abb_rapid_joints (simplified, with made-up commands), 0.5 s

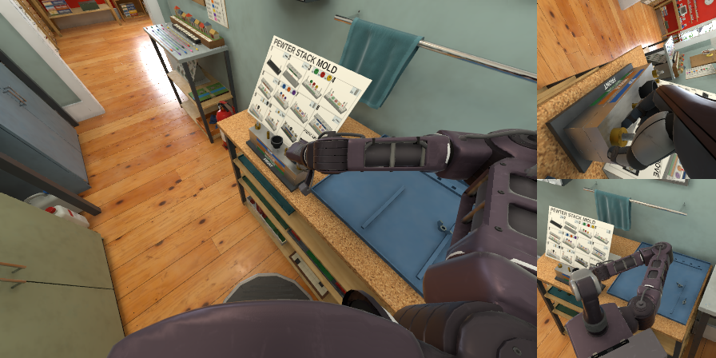R joints 88 50 -100 132 39 -70 43, 462 -109 87, 27 -30 -91, 74 68 0, 15, tips 13 20 105, 13 59 105, 5 37 61, -9 34 53, -18 33 48. Torso joints 596. Base. Camera 123 -4 506, 57 -2 -82, -3 -100 0
MoveAbsJ [87.8,50.3,-99.8,132.4,38.6,-70.2,42.7], v10, fine, tool0;
g_MoveTo 15.4;
Set_thumb [12.7,19.7,104.6];
Set_index [12.6,58.7,105.4];
Set_middle [5.2,36.7,60.6];
Set_ring [-8.6,34.2,52.8];
Set_little [-18.3,33.3,48.0];
Set_torso [596.2];
Set_base [0.0,0.0,0.0];

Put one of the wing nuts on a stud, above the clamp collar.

MoveAbsJ [91.9,53.5,-96.6,133.6,44.5,-71.7,41.6], v80, fine, tool0;
Set_thumb [12.2,19.9,104.6];
Set_index [12.7,58.3,105.4];
Set_middle [4.8,36.9,61.3];
Set_ring [-8.6,34.2,54.6];
Set_little [-17.9,33.4,49.2];
Set_base [0.1,0.1,0.0];
